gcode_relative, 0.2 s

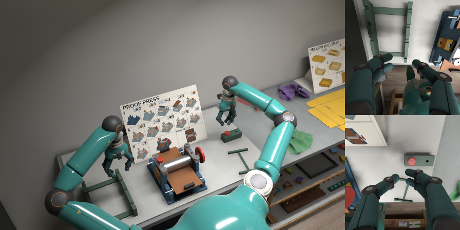R 502 -440 153, 0 0 -100, -7 -100 0, 12, tips 0 -15 146, 12 14 147, -12 14 147. L 448 168 221, -1 1 -100, -12 -99 0, 42, tips 0 30 145, 12 -29 147, -12 -29 147. Base. Camera -372 443 1177, 65 -42 -63, -54 -84 0

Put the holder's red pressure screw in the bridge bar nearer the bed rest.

T1 G91 G1 X2.3 Y-10.3 Z-18.1 A0.0 B0.0 C2.0 S38.1
T1 M100 (thumb) 0.0 -13.5 0.1
T1 M100 (index) 0.0 13.4 -0.3
T1 M100 (middle) 0.0 13.4 0.1
